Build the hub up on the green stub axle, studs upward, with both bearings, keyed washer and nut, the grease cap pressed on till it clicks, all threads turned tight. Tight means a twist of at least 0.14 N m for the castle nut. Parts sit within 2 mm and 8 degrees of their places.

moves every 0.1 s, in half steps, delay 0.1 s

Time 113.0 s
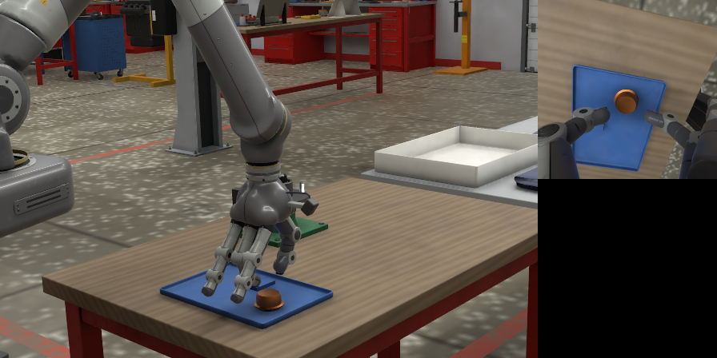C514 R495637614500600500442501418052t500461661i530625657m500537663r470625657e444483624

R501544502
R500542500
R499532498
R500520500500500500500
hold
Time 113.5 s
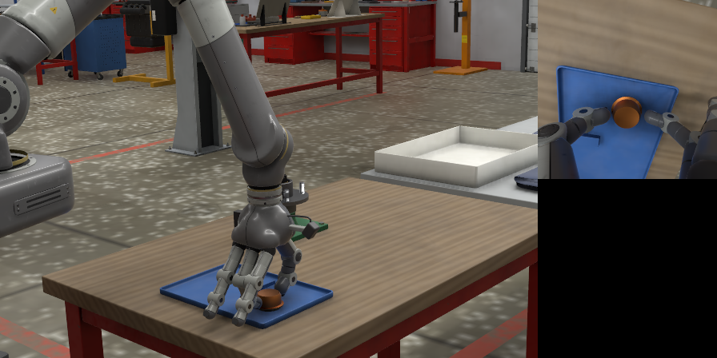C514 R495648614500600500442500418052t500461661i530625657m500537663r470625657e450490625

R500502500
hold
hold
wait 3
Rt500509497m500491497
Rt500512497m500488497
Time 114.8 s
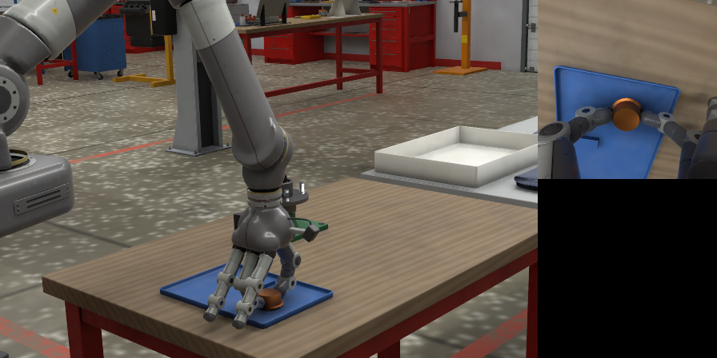C514 R495648614500600500442500418041t500464660i530624658m500529660r470624657e451491626

Rt500515494i500492506m500481492r500492507
Rt500516491i500492506m500481492r500492506
Ri500492505r500492505
Ri500492505
Ri500492505m500480492r500499500
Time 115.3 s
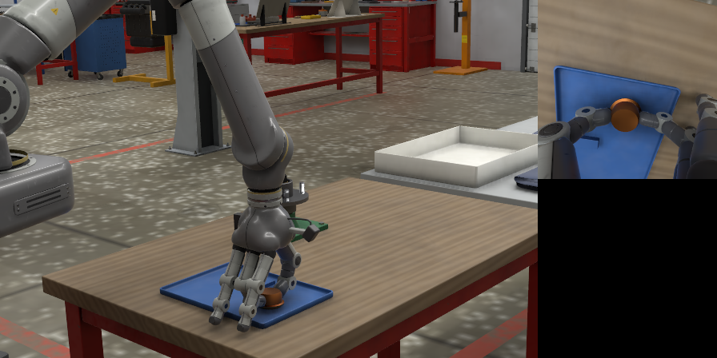C514 R495648614500600500442500418037t500466658i530612667m500526659r470609670e451491626

Rt500513494i500492505m500479491
R500494500i500492505
R500488500t500512495i500491504
R499476502
R500464508
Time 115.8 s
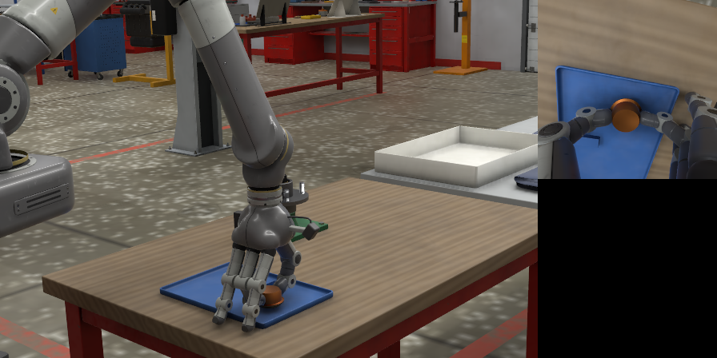C514 R495647614500600500442500418037t500467657i530599674m500527660r470602674e450490626

R501456525
R504450547
R504450570i500499501
R506452584
R506458590
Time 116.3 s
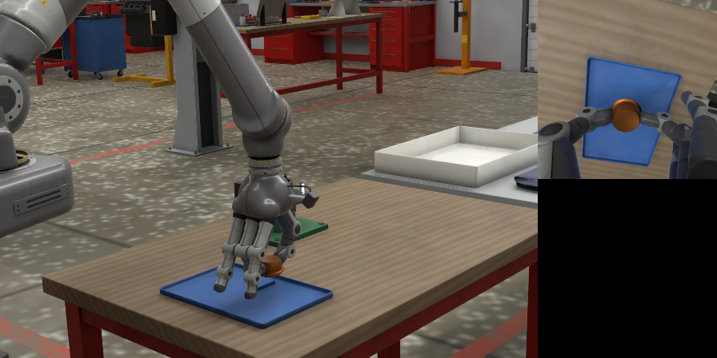C514 R495635624500600500442501418037t500467657i530595676m500527660r470602674e439485630

R505462594
R505466594
R507468594
R508470596e476514526
R506472598e480516525
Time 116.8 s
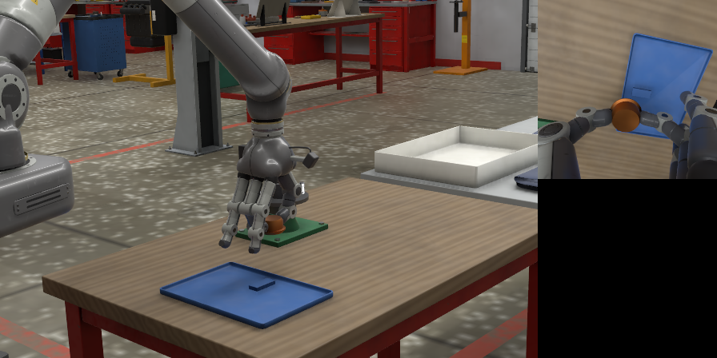C514 R497624650500600500442500418037t500467657i530594676m500527660r470602674e427486640

R506474598e483520526
R506476598e487524527
R506478598
R508478598
R506480598
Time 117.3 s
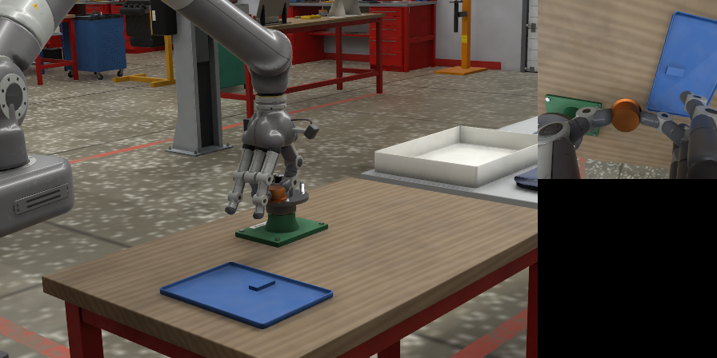C514 R499617678500600500442500418037t500467657i530594676m500527660r470602674e422493648

R506482598
R506486598
R509488600
R508492598
R507496592
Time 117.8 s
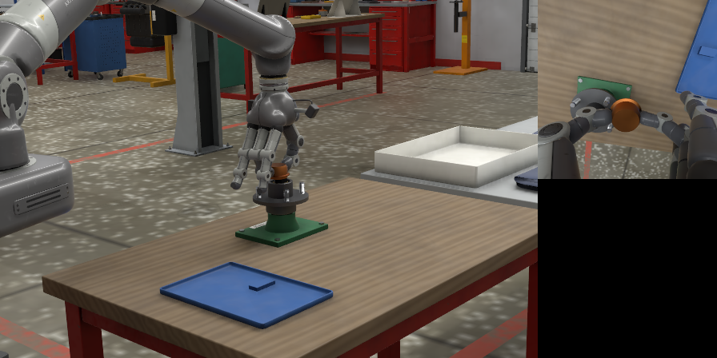C514 R500612706500600499442499418037t500467657i530594676m500527660r470602674e424506656

R505504578
R505516557
R504516534
R502508514
R502500501
